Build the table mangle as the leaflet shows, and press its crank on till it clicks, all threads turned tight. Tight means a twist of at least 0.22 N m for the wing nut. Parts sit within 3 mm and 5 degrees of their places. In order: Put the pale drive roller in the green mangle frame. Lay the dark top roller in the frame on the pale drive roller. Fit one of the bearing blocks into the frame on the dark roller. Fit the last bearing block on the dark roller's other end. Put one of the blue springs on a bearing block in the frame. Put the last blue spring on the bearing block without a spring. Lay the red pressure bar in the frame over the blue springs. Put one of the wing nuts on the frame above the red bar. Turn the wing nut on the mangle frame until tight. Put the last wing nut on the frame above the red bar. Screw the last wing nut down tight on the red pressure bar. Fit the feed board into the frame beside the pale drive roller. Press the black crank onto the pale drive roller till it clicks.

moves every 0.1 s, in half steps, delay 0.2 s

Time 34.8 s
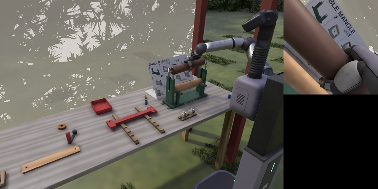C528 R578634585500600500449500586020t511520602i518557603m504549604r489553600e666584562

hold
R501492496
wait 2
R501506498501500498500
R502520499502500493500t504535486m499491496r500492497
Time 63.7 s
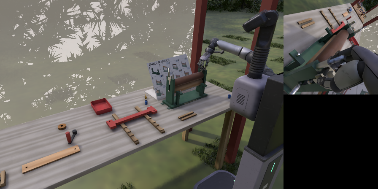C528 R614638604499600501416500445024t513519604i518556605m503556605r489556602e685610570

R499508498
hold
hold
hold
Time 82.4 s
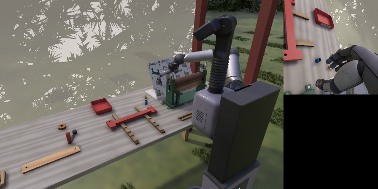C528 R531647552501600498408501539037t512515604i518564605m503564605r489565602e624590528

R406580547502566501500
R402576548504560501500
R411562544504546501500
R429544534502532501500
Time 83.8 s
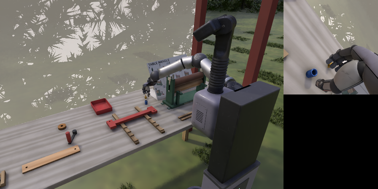C528 R503672567500600500449500586037t512515604i518564605m503564605r489565602e581597526

hold
R496514507502502499500
R494532516e487532506
R492550521
R493558517
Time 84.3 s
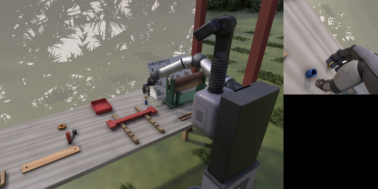C528 R503673567500600500449500586037t512515604i518564605m503564605r489565602e581598526

R495560510
R499556504
R500546500
R499534498
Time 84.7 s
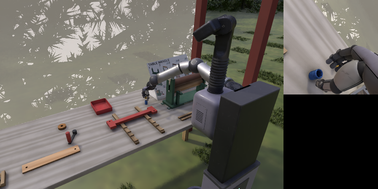C528 R502683571500600500450500586037t512515604i518564605m503564605r489565602e578605527

R499518498
hold
hold
hold
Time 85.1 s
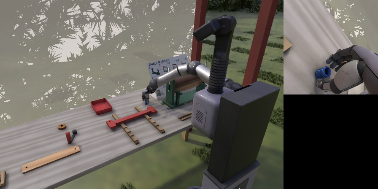C528 R501689571500600500450500586037t512515604i518564605m503564605r489565602e576609527

Rt500509500i500492500m500492500r500491500
Rt500513500i500488500m500488500r500488500
Rt500512500i500488500m500488500r500488500
Rt500504499i499498499m500499499r500494500
Rt501507498i499497499m500500499r500496500
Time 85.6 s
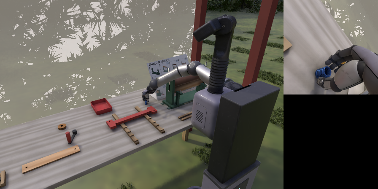C528 R502689571500600500450500586024t512521605i518557606m503558605r489558602e576609527

Rt501512496i499495498m500499499
R501490496500498500500t501509497
R503474491500496500500t501506498m500497499
R514452477500486500500e533458507
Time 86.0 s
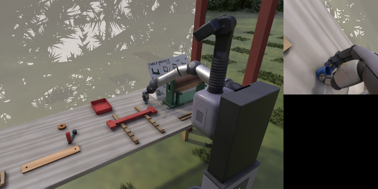C528 R502689571500600500450500586016t513526604i517555605m503555605r489551602e576609527

R530432455500472500500e562436511
R545418441500454500500t500506499e589426513
R553410434500440500500
R555406440500432500500t500508498i500494498
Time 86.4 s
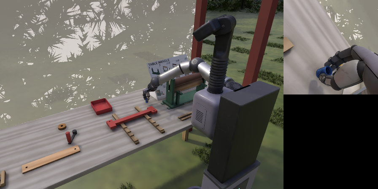C528 R504683568500600500443500582015t513526604i517554605m503554605r489550602e581603528

R555408446500430500500t501510497i500494498m500497499
R553412455500428500500t501511497i500493498e612498512
R552414464500428500500t502511497m501496499r500499500
R550416472499426498500
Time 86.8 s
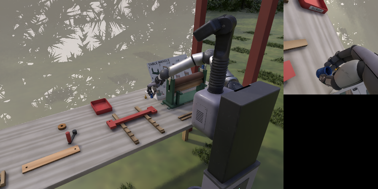C528 R513667557500600501417500556015t512526604i518554605m503554605r489550602e600592530

R550416479498426499500
R550416485498426499500
R552414491498426501500
R554414498498426501500
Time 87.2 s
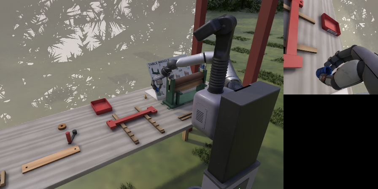C528 R523651552500600501400500510015t512527604i518554605m504554605r489549602e618597532

R555412509498426501500
R556410519500428500500e485506505
R557410531500430500500
R556418542499436498500
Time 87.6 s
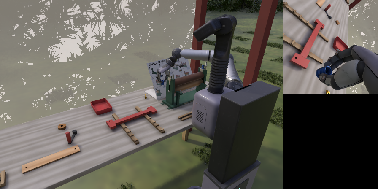C528 R532638552500600501404500472015t512527604i518554605m504554605r489549602e621599532

R550434550498444499500
R542458550498456499500
R532486545500468500500
R520512532500480500500
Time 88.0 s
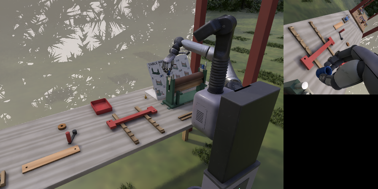C528 R542623559500600501422500437015t512527604i518554605m504554605r489549602e614598532

R512534517500488500500
R504538507
R501526502501498498500
hold
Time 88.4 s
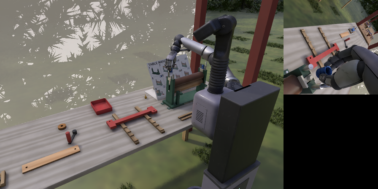C528 R546624565499600500433500426015t512527604i518554605m504554605r489549602e608599533

hold
hold
hold
R499498496501500502500
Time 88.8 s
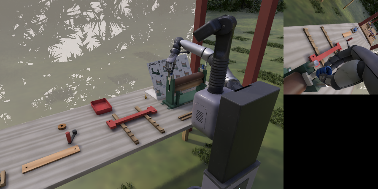C528 R546627566501600500434501425015t512527604i518554605m504554605r489549602e608600533

R499500496503500503500
R499502496
R501502496505500503500
R501504496505500503500
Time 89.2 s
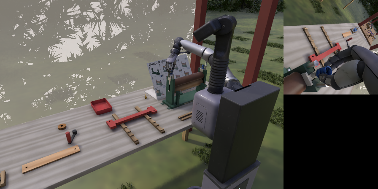C528 R546628566499600501434501425015t512527604i518554605m504554605r489549602e609600533

R501504496506500505500
R499504496506500505500
R499506498
R499508498503500503500
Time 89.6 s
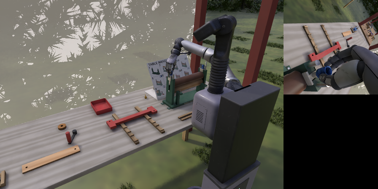C528 R546629566497600504434501425015t512527604i518554605m504554605r489549602e611600533

R499510498
R501512496
R499512496
R499512496
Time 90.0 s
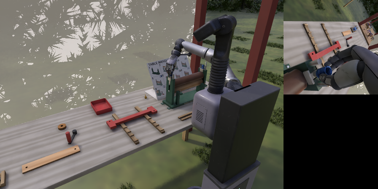C528 R546630566496600506434501425015t512527604i518554605m504554605r489549602e613601533

R499510498
R499508498
hold
hold
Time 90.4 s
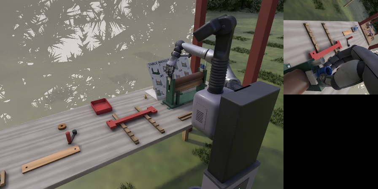C528 R546633566496600506434501425015t512527604i518554605m504554605r489549602e614602534

hold
Rt502508498i500495499m500497499
Rt501503500i500498500m500499500
Rt500499500i500501500m500501500r500501500
Rt500498500i500502500m500502500r500503500
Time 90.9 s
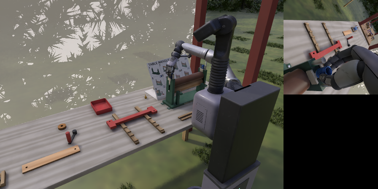C528 R546633566496600506434501425015t513526604i518554605m504554605r489549602e614602534

Rt500497500i500504500m500504500r500504500
Rt500496500i500504500m500505500r500505500
Rt500491500i500507500m500507500r500513500
Rm500506500r500511500
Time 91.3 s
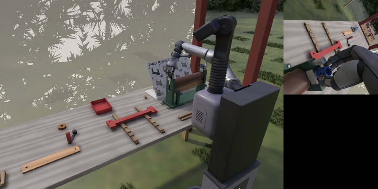C528 R546633566496600506434501425020t512524604i518556605m504556605r489552602e614602534

Rr500508500
Ri499502500
hold
hold
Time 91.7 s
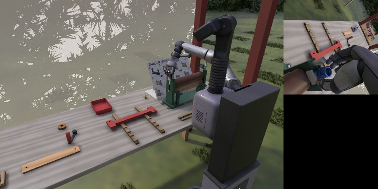C528 R546633566496600506434501425035t512516604i518563605m504564605r489563602e614602534

R499496496
R499478496
R501460496
R503452491500502500500
R510458484500506500500e517490495
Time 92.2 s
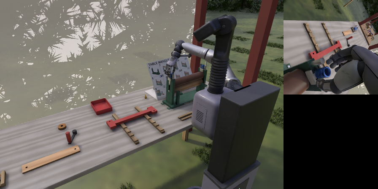C528 R546630566495600506434501425036t512515604i517564605m504564605r489564602e614601533

R518478470500512500500e546500494
R526498455500520500500
R528524433498530501500
R525544415496540501500
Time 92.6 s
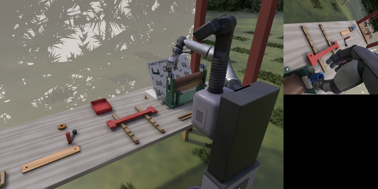C528 R549626562496600506429501430036t512515604i517564605m504564605r489564602e620600532

R510560401496550501500
R492568396496558501500
R469568398494562502500
R453566406495564504500e529506487
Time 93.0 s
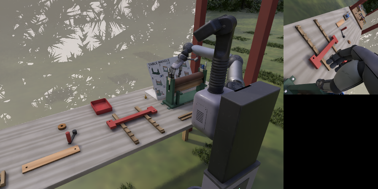C528 R552634549497600506414500449036t512515604i517564605m504564605r489564602e634602529

R437558417495566504500e498492499
R428552426495566504500e469474507
R419544432494566502500e439458514
R413540440494566502500e411448516
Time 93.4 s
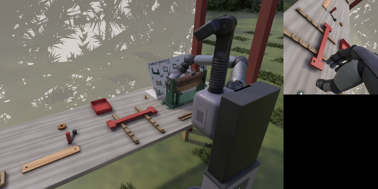C528 R544645533498600505401499486036t512515604i517564605m504564605r489564602e641603526

R409534446496568501500e388446515
R403532450497568503500e367450511
R396528454497568503500e349460504
R391526458497568503500e337472493
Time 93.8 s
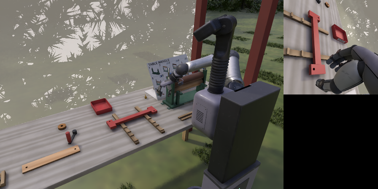C528 R529652523500600503403499525036t512515604i517564605m504564605r489564602e627595529

R382522460498568501500e326484477
R373520461498568501500e323498459
R369518460498564501500e327512446
R370516462499556502500e342524435
